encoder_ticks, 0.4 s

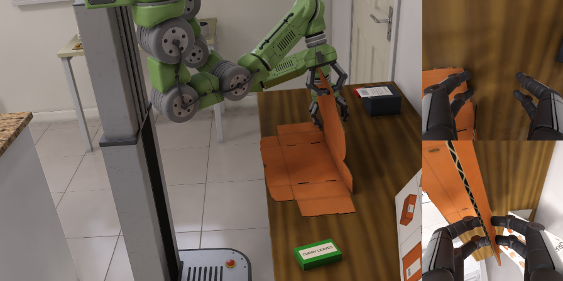R joints -33 0 79 43 80 165 134, 512 -23 252, 22 -29 -93, 96 -10 26, 0, tips 19 -12 128, 18 4 129, -18 10 129, -18 -6 129. L joints 7 4 25 76 143 115 -44, 560 256 24, 20 1 -98, 98 2 20, 79, tips 19 48 147, 18 -46 146, -18 -43 147, -18 48 146. Torso joints 734. Base. Camera 295 -1319 849, -10 87 -49, 99 6 -11
1667,2045,2949,2541,2958,3926,3571,0,19,-12,128,18,4,129,-18,10,129,-18,-6,129,2130,2099,2331,2917,3670,3356,1548,79,19,48,147,18,-46,146,-18,-43,147,-18,48,146,734,0,0,2048

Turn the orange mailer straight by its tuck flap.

1663,2029,2981,2513,2959,3927,3598,0,18,-7,125,18,-6,122,-18,-1,122,-18,9,117,2135,2026,2355,2978,3661,3384,1517,82,19,48,147,18,-50,147,-18,-54,147,-18,48,146,733,0,0,2048
